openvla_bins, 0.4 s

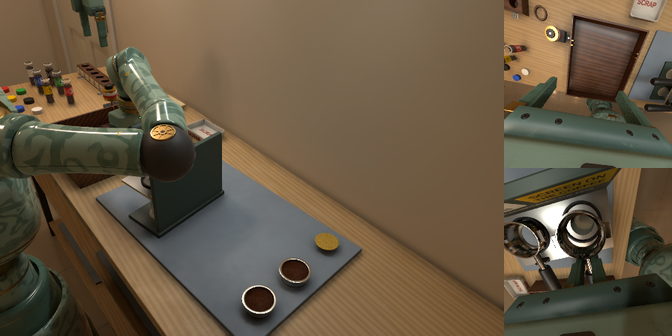R -267 -36 947, -4 82 57, -63 42 -65, 13. L -465 -388 1168, -5 82 57, 65 46 -61, 110. Base. Camera 694, 4 -82 -56

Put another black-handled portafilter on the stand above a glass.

130 132 129 128 128 128 1 128 128 128 128 128 128 255 128 128 128
